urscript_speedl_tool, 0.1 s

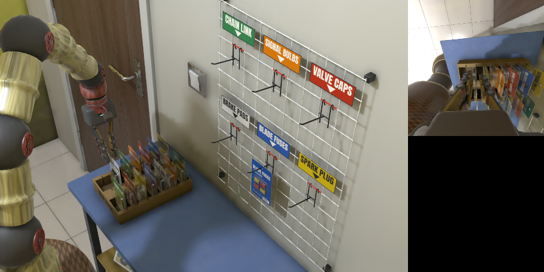R -312 1116 1273, 10 98 -14, 83 0 56, 17. Base. Camera 1249, -1 64 77, 100 1 0

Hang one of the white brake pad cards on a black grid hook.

speedl(in_tool([0.000, 0.000, 0.000, 0.00, 0.00, 0.00]), a=5)
rq_move(255)
set_base([0.000, 0.000, 0.00])
